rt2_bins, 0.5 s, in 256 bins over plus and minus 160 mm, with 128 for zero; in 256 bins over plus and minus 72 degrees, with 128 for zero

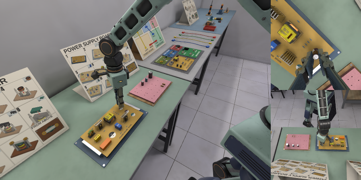R 468 359 62, 0 0 -100, 100 0 0, 15. Base. Camera -6 490 528, 71 -32 -63, -43 -90 -3

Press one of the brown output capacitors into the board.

0 129 128 120 128 128 128 255 128 128 128
